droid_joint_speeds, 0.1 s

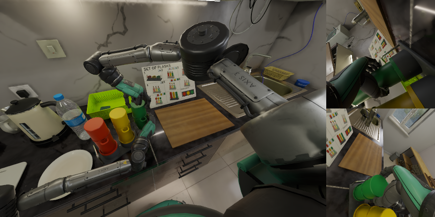R joints 108 5 -114 64 105 -113 161, 494 -78 224, -2 0 -100, -33 -94 0, 61, tips 11 9 124, 24 85 125, 7 84 125, -10 43 56, -22 42 51. L joints 55 21 -98 101 -41 -62 14, 490 -81 116, 98 20 -8, -20 98 1, 61, tips 15 -9 124, 21 -84 125, 4 -85 125, -13 -85 122, -27 -84 109. Torso joints 347. Base. Head -23 40. Camera 94 -33 551, 68 -30 -67, -39 -92 1

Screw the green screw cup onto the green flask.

[0.00, 0.01, 0.00, 0.02, 0.00, 0.00, 0.01, 0.52, 0.018, 0.034, -0.010, 0.000, 0.000, 0.000, 0.000, 0.000, 0.000, 0.000, 0.000, 0.000, 0.000, 0.000, 0.000, 0.00, 0.00, 0.00, 0.00, 0.00, 0.00, 0.00, 0.52, 0.000, 0.000, 0.000, 0.000, 0.000, 0.000, 0.000, 0.000, 0.000, 0.000, 0.000, 0.000, 0.000, 0.000, 0.000, 0.000, 0.000, 0.000, 0.00, 0.00, 0.00]
